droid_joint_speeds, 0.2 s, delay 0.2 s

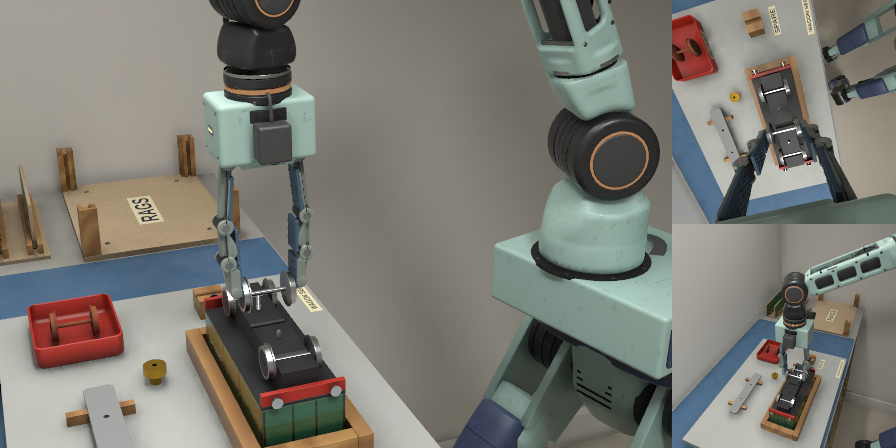R joints 29 17 28 99 -9 67 -73, 489 -45 172, -1 0 -100, -97 26 1, 53. Torso joints 303. Base. Camera 938 696 568, -55 -75 -37, -81 59 0

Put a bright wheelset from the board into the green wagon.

[0.02, 0.01, 0.02, 0.00, -0.01, 0.00, 0.01, 0.65, 0.000, 0.000, 0.000, 0.00]
